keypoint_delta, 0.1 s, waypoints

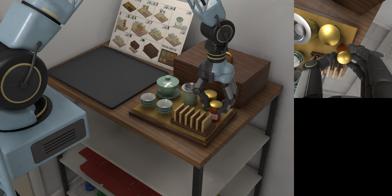R 213 746 1065, 4 100 -2, 91 -5 -40, 39, tips 0 -29 175, 30 23 177, 0 34 179, -30 24 177. Base. Camera 838, -2 56 83, 100 3 0

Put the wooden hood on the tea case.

R500500500513499495487500507t500505499i500502500m500491498r500501500 B501500500
